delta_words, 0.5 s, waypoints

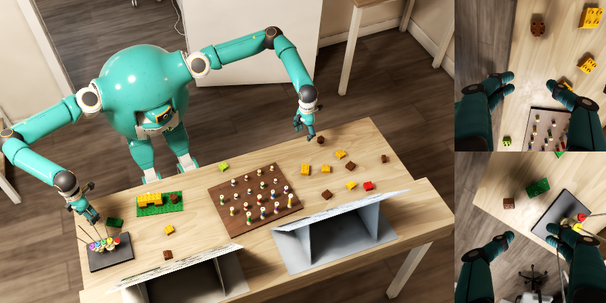R -616 1448 832, -1 100 0, 84 0 -55, 52, tips 0 -35 146, 12 34 146, -12 34 146. L 234 1498 1232, 0 100 0, 48 0 -87, 52, tips 0 35 146, 12 -34 147, -12 -34 147. Base. Camera 2362, -5 79 61, 100 6 0

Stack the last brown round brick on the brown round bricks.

R right 0 open 1t500500500i500500500m500500500 L right 88 down 47 away 38 ccw 3 close 1t500499500i500500500m500500500 B500500500
